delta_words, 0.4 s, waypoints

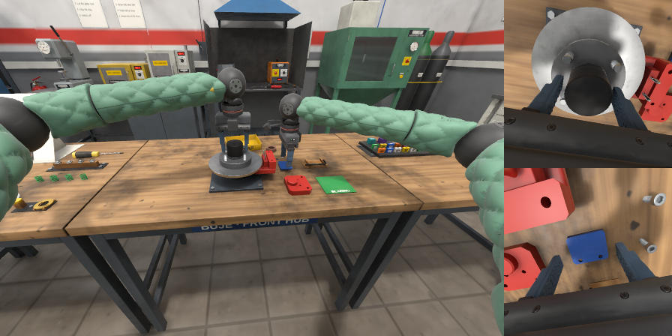R 140 366 662, 0 100 0, -10 0 100, 78. L -62 284 596, 0 100 0, 100 0 4, 70. Base. Head -6 31. Camera 409, 0 53 85, 100 0 0

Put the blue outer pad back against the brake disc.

R down 23 tipaway 0 L left 4 up 48 near 1 tipaway 0 B500500500
